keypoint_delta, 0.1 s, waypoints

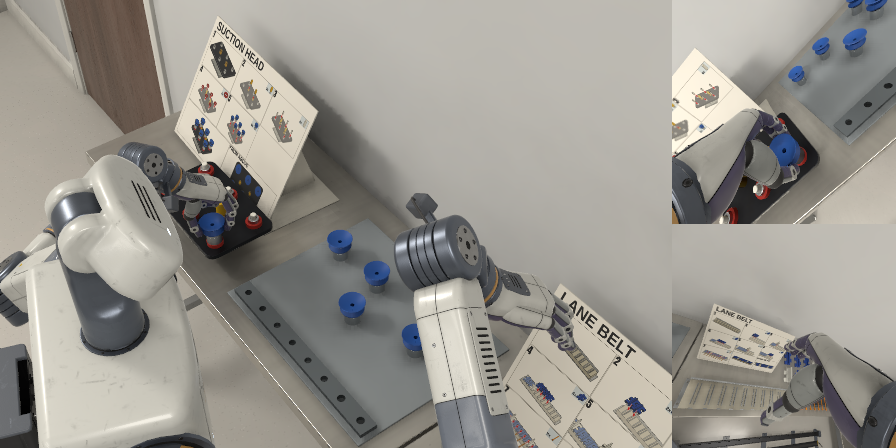R 180 926 737, 0 100 0, 96 0 28, 96, tips 15 -12 123, 21 106 124, 4 106 125, -13 107 122, -28 104 102. L -284 1343 1363, 0 100 0, -92 0 -40, 41, tips 16 -19 124, 24 -74 125, 6 -75 125, -9 -41 58, -21 -41 52. Base. Camera 1445, -2 70 71, 100 3 0

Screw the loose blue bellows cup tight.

R500501500t500500500 L501500500510500468486502528t499504500i500495500m500496500r500501501l500500500 B500500500
